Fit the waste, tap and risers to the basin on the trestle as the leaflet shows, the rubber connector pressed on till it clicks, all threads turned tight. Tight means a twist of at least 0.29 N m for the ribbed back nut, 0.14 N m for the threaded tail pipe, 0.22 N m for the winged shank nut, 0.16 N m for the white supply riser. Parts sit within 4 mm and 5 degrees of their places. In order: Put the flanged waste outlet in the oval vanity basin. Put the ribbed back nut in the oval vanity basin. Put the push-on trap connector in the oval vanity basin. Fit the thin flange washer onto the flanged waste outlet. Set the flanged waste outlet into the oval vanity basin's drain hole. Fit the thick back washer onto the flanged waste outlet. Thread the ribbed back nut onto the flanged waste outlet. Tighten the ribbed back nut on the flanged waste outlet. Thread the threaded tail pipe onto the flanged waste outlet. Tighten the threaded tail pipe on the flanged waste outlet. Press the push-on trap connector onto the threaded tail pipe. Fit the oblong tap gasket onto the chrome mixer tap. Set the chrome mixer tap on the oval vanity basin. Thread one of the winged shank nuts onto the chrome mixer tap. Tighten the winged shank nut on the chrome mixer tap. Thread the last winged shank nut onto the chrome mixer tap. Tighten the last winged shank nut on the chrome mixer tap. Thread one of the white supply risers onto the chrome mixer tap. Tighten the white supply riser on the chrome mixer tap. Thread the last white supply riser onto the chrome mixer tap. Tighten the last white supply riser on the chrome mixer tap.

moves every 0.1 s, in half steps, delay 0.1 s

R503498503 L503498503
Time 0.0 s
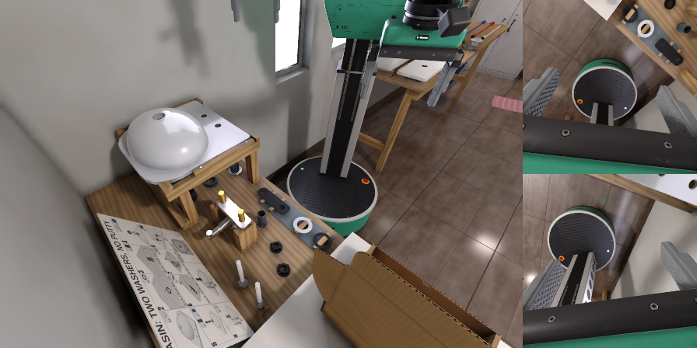C544 R494546453500600500405500531110e468450532 L564562360500600500405500532110e654501386

B501504500
B505513500
B511525499
B515537499
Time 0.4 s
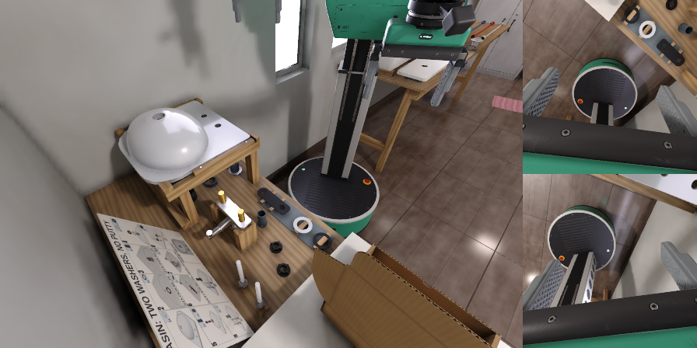C544 R496546452501600500405501531110e470450530 L566561358501600499405501532110e656501384

B518546499
B521552499
B522555499
B522554499
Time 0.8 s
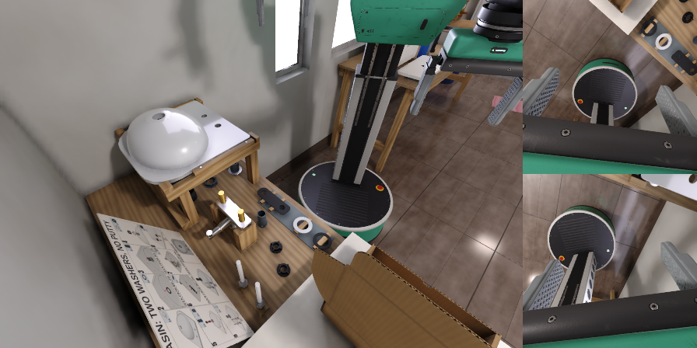C544 R515546435500600501405500532110e486450516 L585562342500600500405500532110e672501370

B520551499
B518545500
B514535500
B510524500
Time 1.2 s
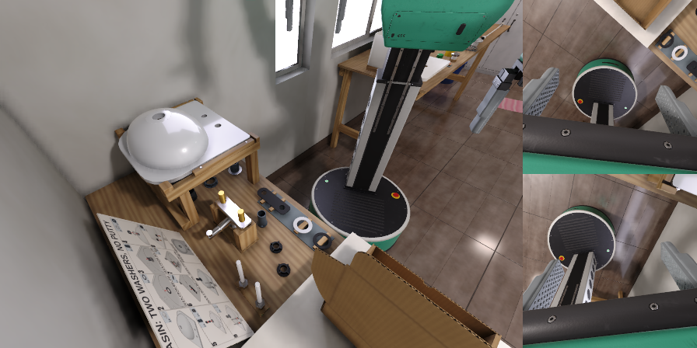C544 R533546420500600501405500532110e504450502 L602562327500600500406500533110e689501354

B505512500
R492500509
hold
hold
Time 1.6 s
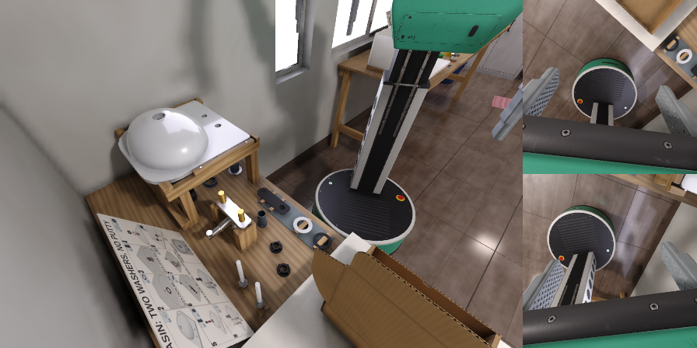C544 R536546418500600500405500532110e509450497 L605562324500600500406500533110e694500349

hold
hold
hold
hold
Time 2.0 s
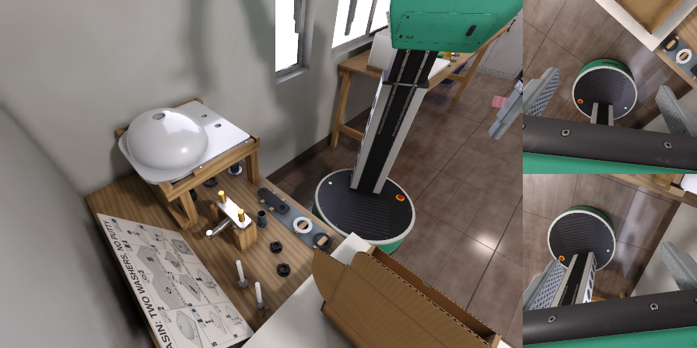C544 R536546417500600500405500532110e509450497 L605562324500600500405500533110e694501350

hold
hold
hold
R503504500 L504504501
